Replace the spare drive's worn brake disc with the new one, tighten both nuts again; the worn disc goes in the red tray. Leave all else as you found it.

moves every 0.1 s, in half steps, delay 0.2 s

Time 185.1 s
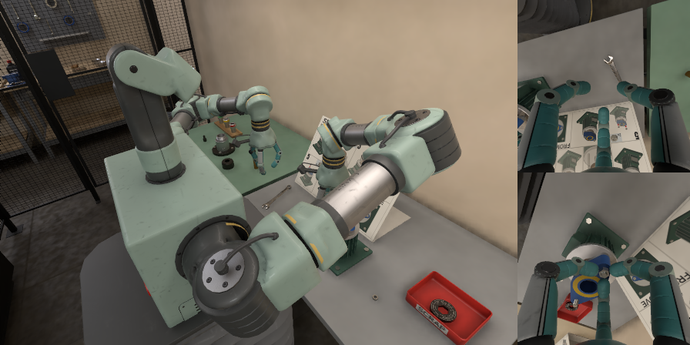C534 R539647416500600500573500568016t500484633i514509633m486508633e559562353 L491638463500600499426501568044t500530647i526485646m474485646e429592493

Rt500500499i499499499m501500499
Rt500502497i496497496m504498496
Rt500504496i492495494m507496494
hold
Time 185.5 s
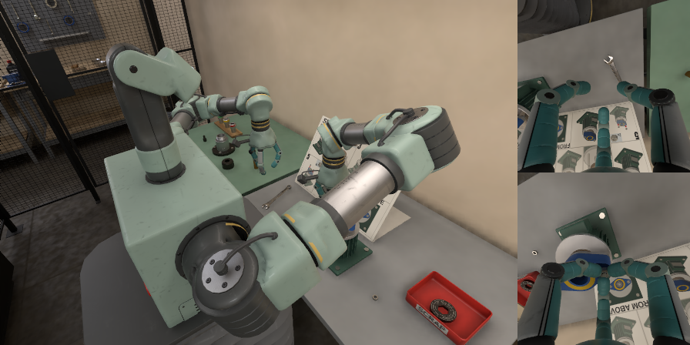C534 R539647416501600500535500594010t500487633i512508633m489507634e558561354 L491638463500600499426501568044t500530647i526485646m474485646e429592493

R499498497502528501500
R500498496502574501500
R500498496502620501500
R500498496500644500500
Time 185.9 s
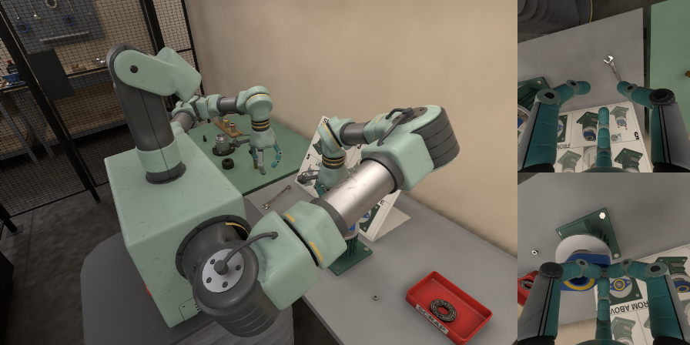C534 R539648416500600500541500591008t500488632i511507632m490506632e558561354 L491638463500600499426501568044t500530647i526485646m474485646e429592493

R499498497500652500500t500504497i492495495m508496495
R499498497500654500500t500505497i491495494m508496494
R499498497500654500500t500506496m509496493
R500498496500656500500
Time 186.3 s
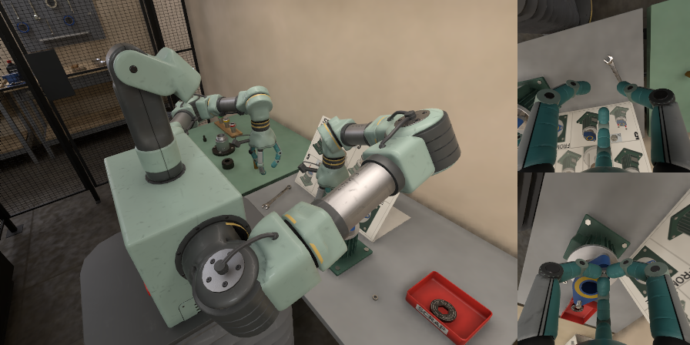C534 R539648416500600500590500544008t500488632i511506632m490505632e559562354 L491638463500600499426501568044t500530647i526485646m474485646e429592493

R500498496501654498500
R500498496501654498500m509496494
R500498496501654498500
R500498496500656500500
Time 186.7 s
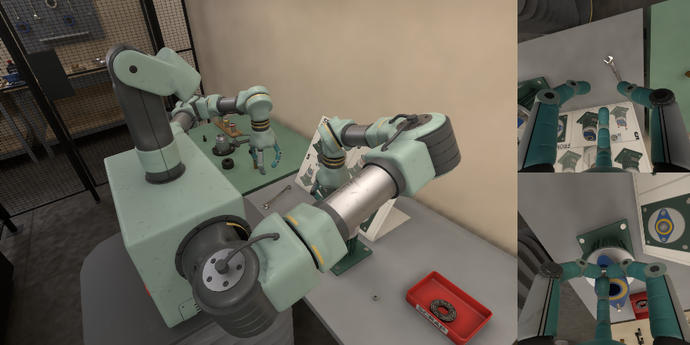C534 R539648416500600500585500448008t500488632i510506632m490505632e560564353 L491638463500600499426501568044t500530647i526485646m474485646e429592493

R500498496502656501500
R500498496502656501500e508528498
R500498496500654500500
R500498496500654500500
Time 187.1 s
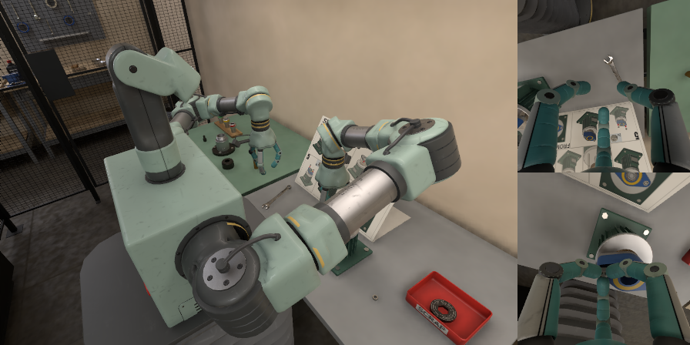C534 R539648416500600500524500403008t500488632i510506632m490505632e560566353 L491638463500600499426501568044t500530647i526485646m474485646e429592493

R500498496500654500500
R500498496500654500500
R500498496500654500500
R500498496500656500500
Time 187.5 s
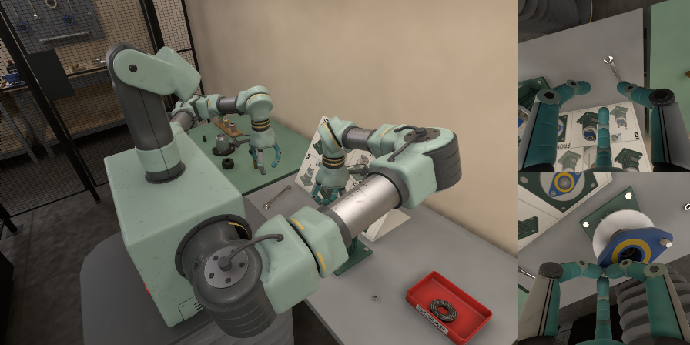C534 R539648416500600500440500420008t500488632i510506632m489505632e562570352 L491638463500600499426501568044t500530647i526485646m474485646e429592493

R500500496500656500500i492494494m510497493
R500500496500656500500
R500500496500654500500
R500500496500654500500
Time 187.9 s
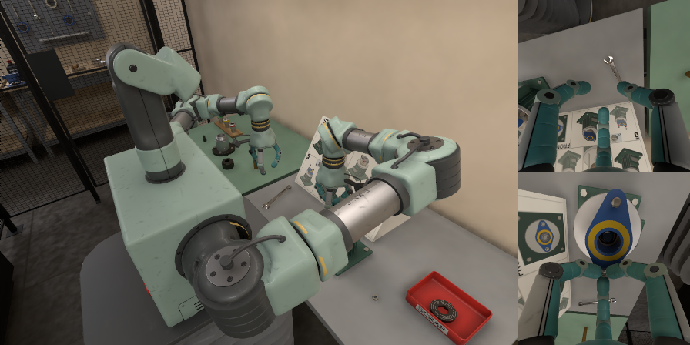C534 R539648417500600500400500508008t500488632i510507632m489505632e563575351 L491638463500600499426501568044t500530647i526485646m474485646e429592493

R500500496500602500500t500503498i496497497m505498497
R500500496500508500500t500499500i499500500m500499500
R500498496500416500500t500498500i501501500m499501500
R499498495500364500500t500497500i502501500m497501500
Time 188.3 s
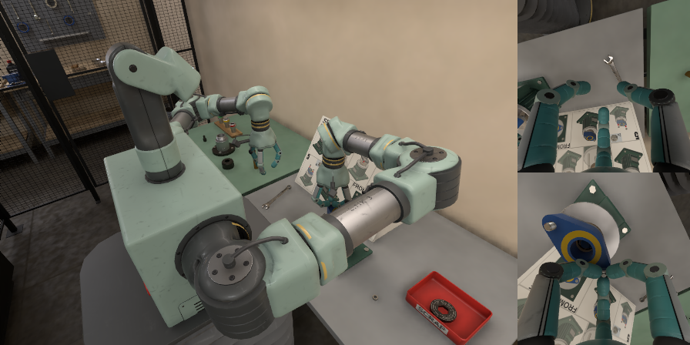C534 R539648416500600500431500572008t500488632i510507632m489505632e563578351 L491638463500600499426501568044t500530647i526485646m474485646e429592493

R499498495500348500500t500496500i504501500m497502500
R498498496500346500500t500495500i505501500m496503500
R499498497500346500500t500496501i505501500m497504500
R498498496500344500500i503501500
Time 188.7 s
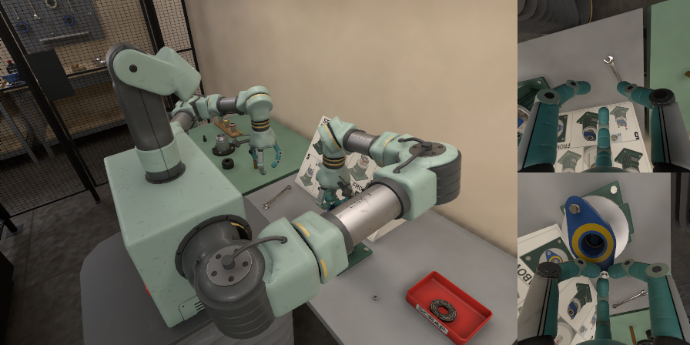C534 R539648416500600500401500512015t500485632i513508632m486506632e563574351 L491638463500600499426501568044t500530647i526485646m474485646e429592493

R499496497500344500500
R499498497500344500500
R498496499500346500500
R499498497500346500500m500499500
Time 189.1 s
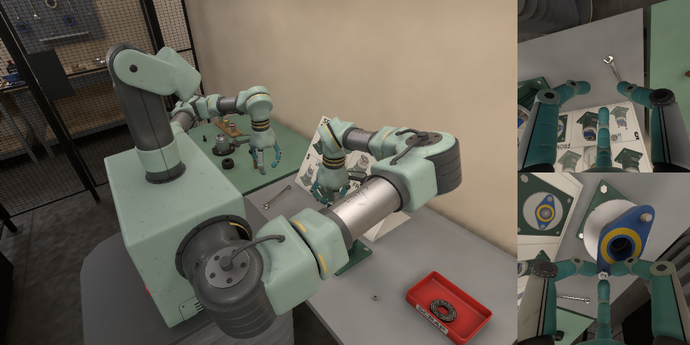C534 R539648416500600500421500439021t500482633i516509632m484510632e562571352 L491638463500600499426501568044t500530647i526485646m474485646e429592493

R499496497502346501500
R499498495500346500500
R499496497500346500500
R498498496500346500500
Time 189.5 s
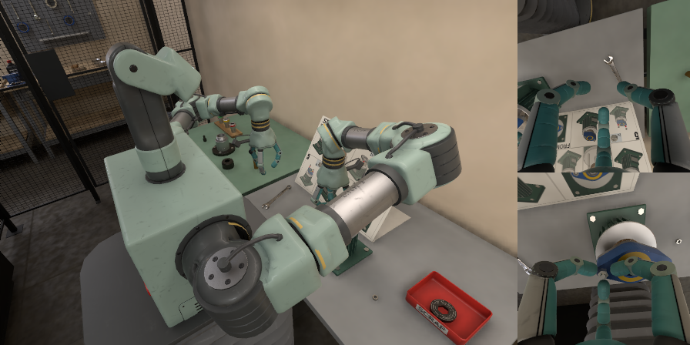C534 R539648416500600500498500400022t500481633i516510632m483509632e561567353 L491638463500600499426501568044t500530647i526485646m474485646e429592493

R499498497500346500500
R499498497500346500500
R499498497500346500500
R499498497500346500500
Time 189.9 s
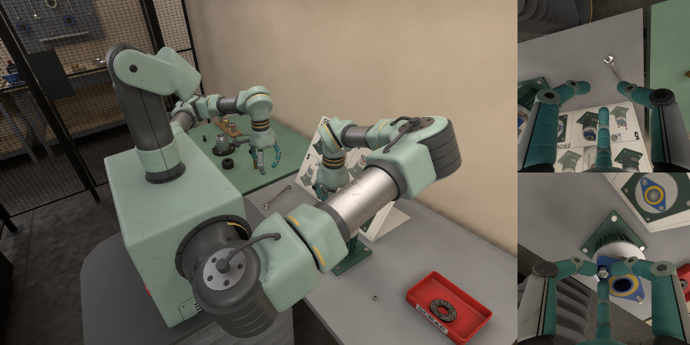C534 R539648416500600500576500435021t500481633i516510632m483509632e560565353 L491638463500600499426501568044t500530647i526485646m474485646e429592493

R498496496500346500500
R499496497500344500500
R499496497500344500500t500505500i496498500m504498500
R499498497500346500500
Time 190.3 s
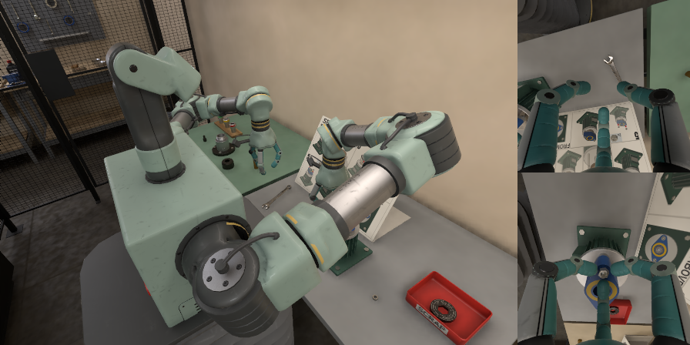C534 R539648416500600500596500529021t500481633i516510632m483509632e559562354 L491638463500600499426501568044t500530647i526485646m474485646e429592493

R499498497500372500500i496498500m504498500
R498498496500420500500t500504500i496497500m504498500
Rt500504500i496497500m504498500
Rt500502500i500499500m504498500
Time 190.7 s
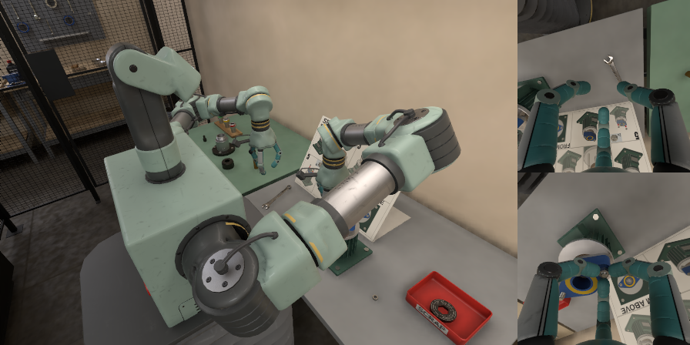C534 R539648416500600500543500590013t500486633i513508632m487507632e558561354 L491638463500600499426501568044t500530647i526485646m474485646e429592493

R500498496t500501499i498499499m502499499
Rt500503497i495497496m505497496
R499498497500508500500t500505496i492495494m507496494
R499498497500550500500
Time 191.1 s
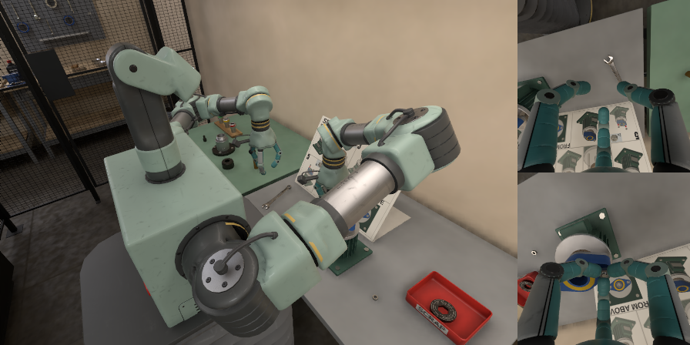C534 R539648416500600500535500594009t500488633i512507633m489506633e558561354 L491638463500600499426501568044t500530647i526485646m474485646e429592493

R499498497500598500500i493496495m505497496
R500498496500634500500
R500498496500650500500m506497496
R500498496500654500500t500505496i492495494m507496495
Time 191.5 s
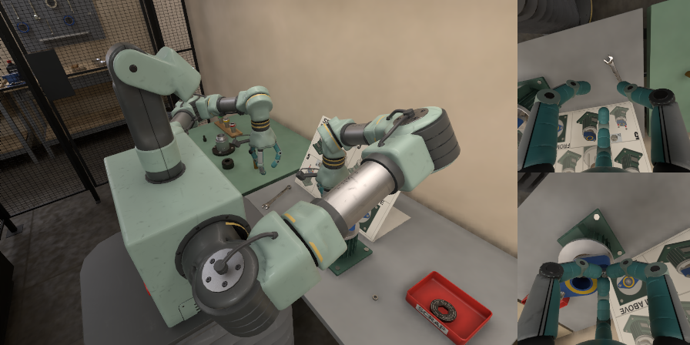C534 R539648416500600500571500570008t500488632i511506632m490506632e558562354 L491638463500600499426501568044t500530647i526485646m474485646e429592493

R500498496500654500500t500506496i491495494m508496495
R500498496501654498500i491495493m508496494
R500498496501654498500
R500498496501654498500
